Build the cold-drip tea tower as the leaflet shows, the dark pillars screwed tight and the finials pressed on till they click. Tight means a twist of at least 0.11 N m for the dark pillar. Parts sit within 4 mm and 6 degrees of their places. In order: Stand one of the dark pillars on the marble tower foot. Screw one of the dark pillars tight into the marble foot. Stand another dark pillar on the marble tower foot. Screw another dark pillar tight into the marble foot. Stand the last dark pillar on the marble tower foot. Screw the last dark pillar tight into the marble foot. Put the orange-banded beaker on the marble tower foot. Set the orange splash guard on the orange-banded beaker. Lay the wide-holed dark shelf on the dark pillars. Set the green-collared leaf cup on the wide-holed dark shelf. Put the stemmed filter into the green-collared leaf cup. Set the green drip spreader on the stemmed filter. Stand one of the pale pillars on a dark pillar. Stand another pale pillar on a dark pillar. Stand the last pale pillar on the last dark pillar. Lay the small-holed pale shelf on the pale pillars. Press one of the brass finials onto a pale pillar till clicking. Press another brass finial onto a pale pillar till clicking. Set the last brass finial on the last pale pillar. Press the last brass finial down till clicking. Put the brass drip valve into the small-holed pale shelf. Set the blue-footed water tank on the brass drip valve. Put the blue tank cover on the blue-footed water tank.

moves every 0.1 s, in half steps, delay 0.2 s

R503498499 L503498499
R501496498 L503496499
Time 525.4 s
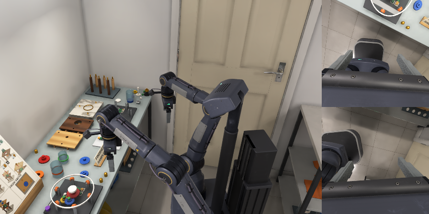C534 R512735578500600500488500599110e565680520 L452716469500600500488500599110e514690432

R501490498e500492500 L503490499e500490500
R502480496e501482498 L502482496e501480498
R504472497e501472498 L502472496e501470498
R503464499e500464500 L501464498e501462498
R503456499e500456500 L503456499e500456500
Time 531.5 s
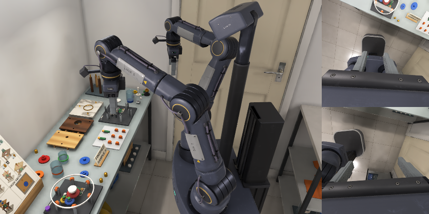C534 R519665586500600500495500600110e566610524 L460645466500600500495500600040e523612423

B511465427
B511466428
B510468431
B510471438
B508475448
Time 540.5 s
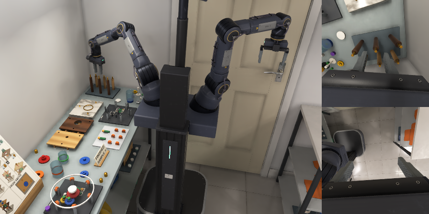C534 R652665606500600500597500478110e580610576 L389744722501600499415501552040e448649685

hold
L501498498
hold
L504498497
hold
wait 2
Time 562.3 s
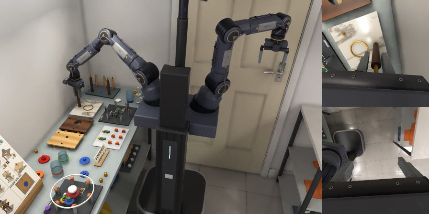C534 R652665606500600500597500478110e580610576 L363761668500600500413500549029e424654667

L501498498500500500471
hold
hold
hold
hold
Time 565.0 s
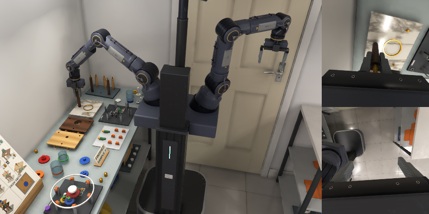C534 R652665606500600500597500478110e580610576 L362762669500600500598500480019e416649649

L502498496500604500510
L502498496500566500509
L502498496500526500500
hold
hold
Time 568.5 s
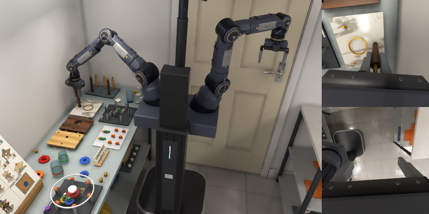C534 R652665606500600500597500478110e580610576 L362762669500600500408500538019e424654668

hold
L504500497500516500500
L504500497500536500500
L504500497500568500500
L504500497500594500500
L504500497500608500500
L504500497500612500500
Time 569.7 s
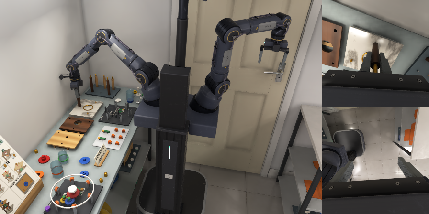C534 R652665606500600500597500478110e580610576 L362762669500600500507500600019e420651660

L504500497500612500500e490496479
L504500497500614500500
L504500497500612500500
L502500496500612500500
L502500496500612500500
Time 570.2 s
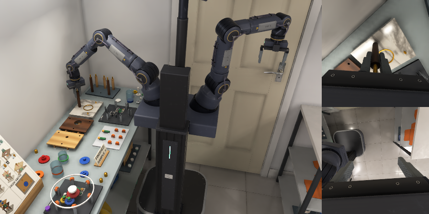C534 R652665606500600500597500478110e580610576 L362762669500600500588500548019e418649654

L502500496500610500500
L502498496500612500500
L502498496500614500500
L504498497500606500500
L504498500500566500500
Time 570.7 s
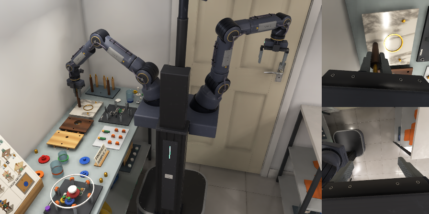C534 R652665606500600500597500478110e580610576 L362762669500600500588500453019e415649647

L505498498500530500500
hold
hold
L504498497500500500512
hold
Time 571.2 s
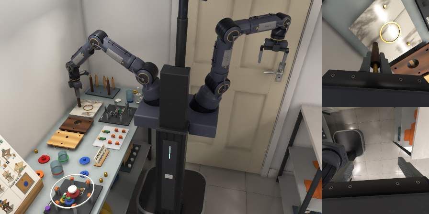C534 R652665606500600500597500478110e580610576 L362762669500600500555500416019e414649643

hold
hold
hold
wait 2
L502488501
L503474499
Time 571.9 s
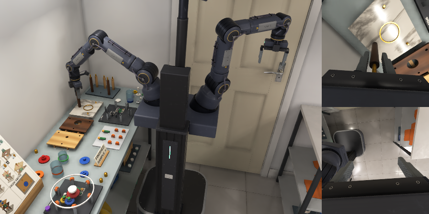C534 R652665605500600500597500478110e580610576 L363762668500600500554500416031e414649643

L501456498
L501444498
L502438501
L504434502
L511430510500492500500
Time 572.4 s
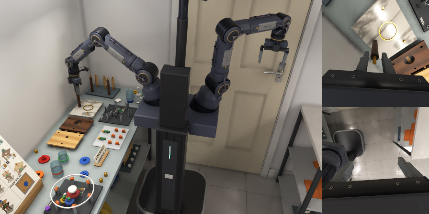C534 R652665605500600500597500478110e580610576 L362752668500600500555500416031e416645642

L522432523500482500509
L544456545500466500500
L562482568500452500500
L573502580500442500500
L576508584500440500500
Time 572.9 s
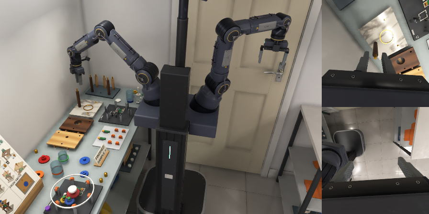C534 R652665605500600500597500478110e580610576 L369738675500600500568500427031e424635642

L575510581501440498500
L576510584501438498500
L577512582500438500500
L575510581500440500500
L573510580500440500500
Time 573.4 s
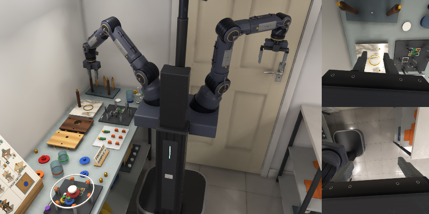C534 R652665606500600500597500478110e580610576 L388740697500600500596500473040e431633653

L568508573500444500500
L556508558500456500500
L536504539501470498500
L518502518501484498500
hold
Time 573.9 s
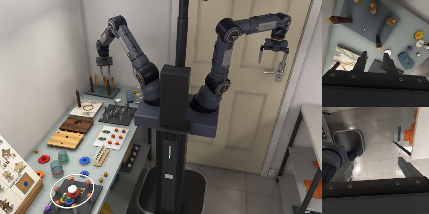C534 R652665606500600500597500478110e580610576 L405743716500600500598500519040e439634665

hold
hold
L499512497502500501500
L498528499
L499548497
L500560500
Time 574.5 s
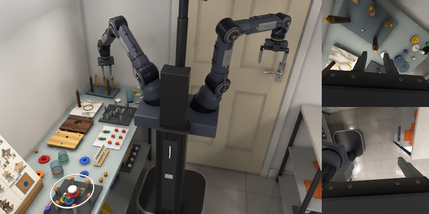C534 R652665606500600500597500478110e580610576 L406744717500600500597500524040e440635667

L501570498
L500566500
L499554497
L499536497
L501518498
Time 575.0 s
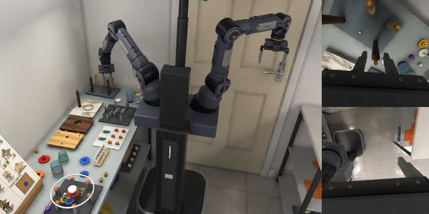C534 R652665606500600500597500478110e580610576 L406760717500600500597500524040e436644673

L501506498499500502500
hold
L500496500500500500460
hold
hold
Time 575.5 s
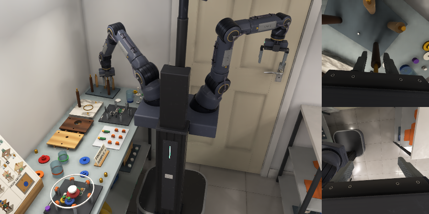C534 R652665606500600500597500478110e580610576 L406765717499600500597501524040e435647675

hold
hold
hold
hold
hold
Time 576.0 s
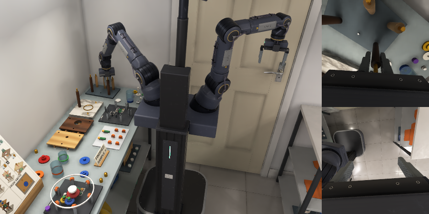C534 R652665606500600500597500478110e580610576 L406765717500600500597500524020e435647675

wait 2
L500486496
L499472493500498500500
L497452485500490500500
L491440469499480502500
L480448443500462500500
L471470416500446500500
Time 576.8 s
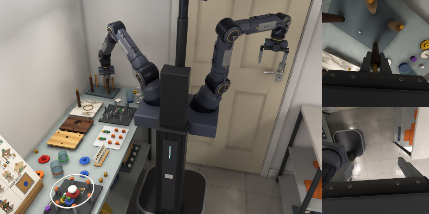C534 R652665606500600500597500478110e580610576 L406760716500600500596500526019e436644673

L467484402500436500500
L464490399500434500500
L465494397500432500500
L463496396500432500500
L463496396500432500500
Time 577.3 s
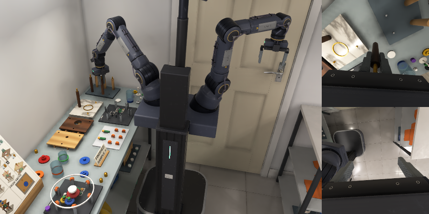C534 R652665606500600500597500478110e580610576 L398752696499600500573500568019e437634662

L464498399500432500500
L464500394500430500500
L465498397500432500500
L465498401500436500500
L468500405500438500500
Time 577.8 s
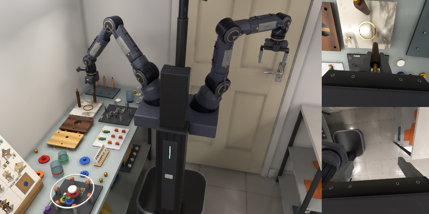C534 R652665606500600500597500478110e580610576 L390752671500600500525500597019e434631654

L477500427500452500500
L484498452500468500500
L493498474500482500500
L498500490
hold
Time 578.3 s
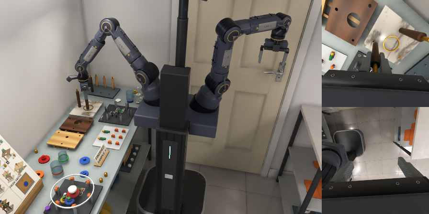C534 R652665605500600500597500478110e580610576 L381752648500600500472499596019e430632649

hold
hold
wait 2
L502498501
hold
hold
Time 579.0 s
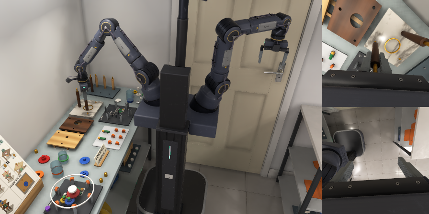C534 R652665605500600500597500478110e580610576 L381752647500600500469500595019e430632649

hold
L500508500
L498518499
L498526499
L501528498
L501524498
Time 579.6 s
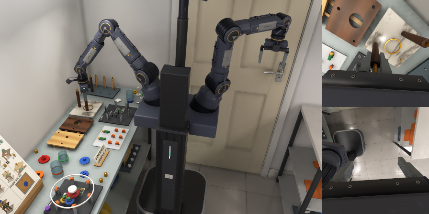C534 R652665605500600500597500478110e580610576 L381755647500600500469500595019e429633649

L500516500
L500512500
L500510500500500500500
L500506500
hold
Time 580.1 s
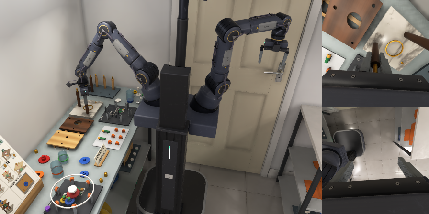C534 R652665605500600500597500478110e580610576 L381760647500600500469500595019e426637651

hold
hold
L500502500500516500500
L500502500500538500500
L500502500500568500500
L500502500500594500500
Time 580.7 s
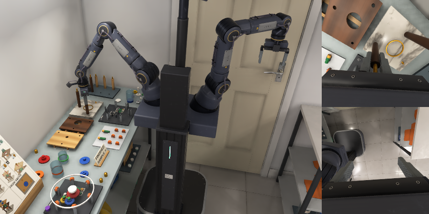C534 R652665605500600500597500478110e580610576 L381760647500600500473500596019e425637650

L500502500500610500500
L500502500500614500500
L498502499500614500500
L498502499500614500500
L498502499500612500500
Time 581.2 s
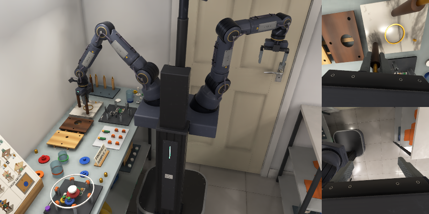C534 R652665605500600500597500478110e580610576 L381760647500600500541500591019e424636644

L499502497500610500500
L499502497500612500500
L498502499500614500500
L498502499500612500500
L498502499500610500500
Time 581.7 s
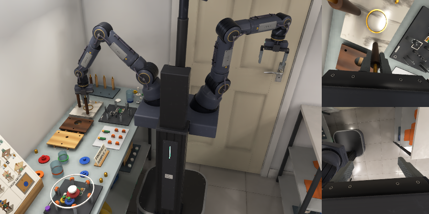C534 R652665605500600500597500478110e580610576 L381760647500600500600500504019e422636637

L496502498500610500500
L496502498500606500510
L496502498500568500500
hold
hold
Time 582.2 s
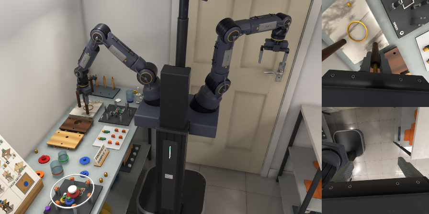C534 R652665605500600500597500478110e580610576 L381760647500600500559500419019e420636630

hold
hold
L503498499500494500500
L503498499500456500500
L502498501500412500500
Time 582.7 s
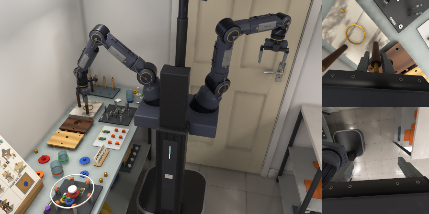C534 R652665605500600500597500478110e580610576 L380761647500600500549500413029e419637629

L502498501500390500500
L500498500500384500500
L501500498500386500500
L500500500499388502500
L503498499500384500500
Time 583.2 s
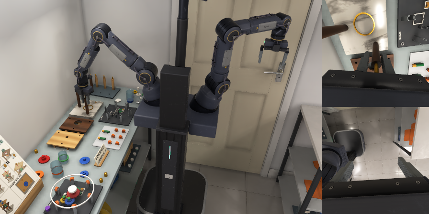C534 R652665605500600500597500478110e580610576 L381761647500600500595500468029e421636634

L502498501500384500500
L503498499500388500500
L502500501500388500500
L501500498500386500500
L500500500500384500500
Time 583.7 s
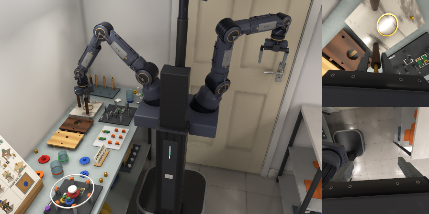C534 R652665605500600500597500478110e580610576 L381761647500600500577500564029e423636642

L500498500500386500500
L500498500500386500500
L501498498500386500500
L503500499500388500500
L503500499500384500500e508508524
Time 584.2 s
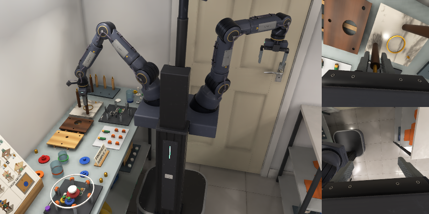C534 R652665605500600500597500478110e580610576 L381761647500600500484500599029e425638650

L502498501500384500500
L501498498500386500500
L500498500500394500500
L500500500500432500500
hold
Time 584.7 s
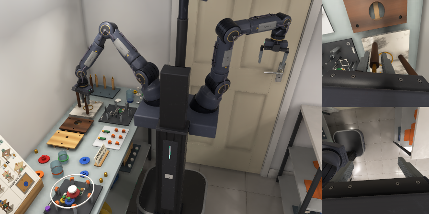C534 R652665605500600500597500478110e580610576 L381761647500600500407500537029e427640658

L501498498500496500500
L503498499500500500471
hold
hold
hold
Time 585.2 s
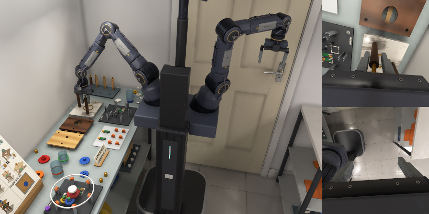C534 R652665605500600500597500478110e580610576 L381761647500600500400500507029e428641660

hold
hold
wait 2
L498500499500516500500
L498500499500538500500
L498500499500568500500
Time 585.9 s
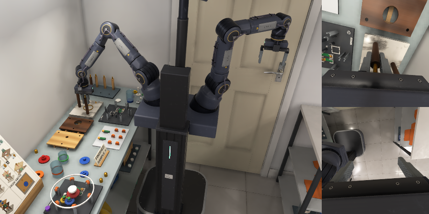C534 R652665605500600500597500478110e580610576 L381761647501600500400501507019e428641660

L498500499500596500500
L498500499500608500500
L498500499500610500500
L496500498500610500500
L496500498500612500500
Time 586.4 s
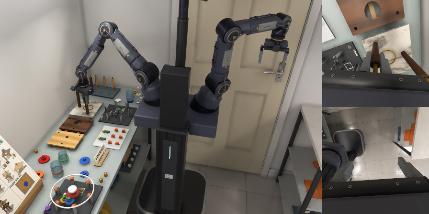C534 R652665605500600500597500478110e580610576 L381761647500600500425500566019e426639655

L496500498500612500500
L498500499500610500500
L497500501500610500500
L497500501500612500500
L497500501500614500500
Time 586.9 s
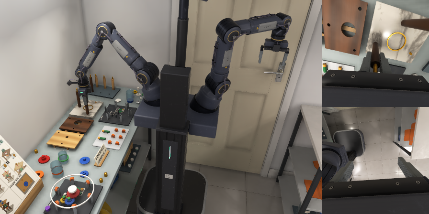C534 R652665605500600500597500478110e580610576 L381761647500600500514500599019e424637647

L497500501500612500500
L497500501500612500500
L497500501500610500500
L497500501500612500500
L497500501500614500500
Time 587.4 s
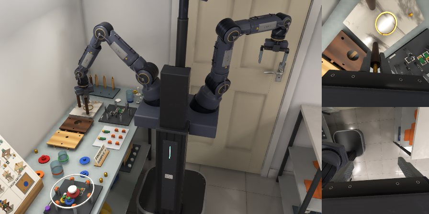C534 R652665605500600500597500478110e580610576 L381761647500600500591500542019e422636640

L497500501500614500500
L497498501500612500500
L498498499500612500500
L498498499500604500510
L498498499500566500509
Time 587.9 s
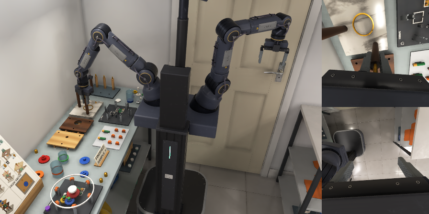C534 R652665605500600500597500478110e580610576 L381761647500600500585500447019e420636632

L498498499500526500500
hold
L502500501500494500500
L502500501500454500500
L502500501500412500500
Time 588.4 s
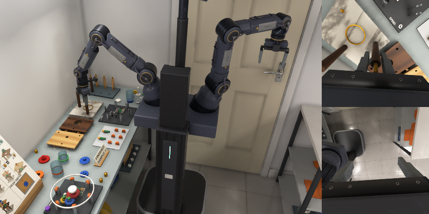C534 R652665605500600500597500478110e580610576 L381761647500600500549500413029e420637628

L502498501500390500500
L502498501500386500500
L501498498500388500500
L501498498500384500500
L503498499500384500500
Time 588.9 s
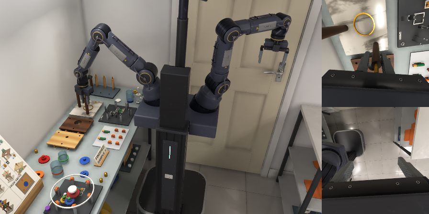C534 R652665605500600500597500478110e580610576 L381761647500600500594500466028e421636634

L502498501500386500500
L500500500500388500500
L500500500498388499500
L501500498498386499500
L502498501500384500500
